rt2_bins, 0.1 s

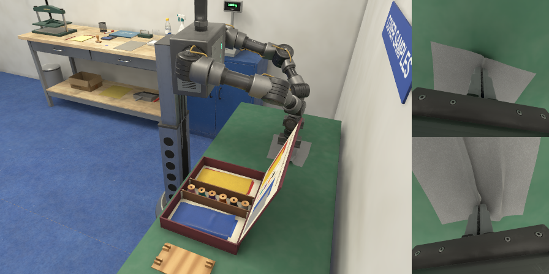R 544 -82 825, 0 0 -100, 100 -7 0, 2. L 557 106 827, 0 0 -100, 100 -7 0, 2. Base. Camera 469 -1369 1752, -23 80 -56, 96 28 0

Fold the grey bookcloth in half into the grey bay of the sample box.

0 128 128 134 128 128 128 245 128 128 135 128 128 128 249 128 128 128
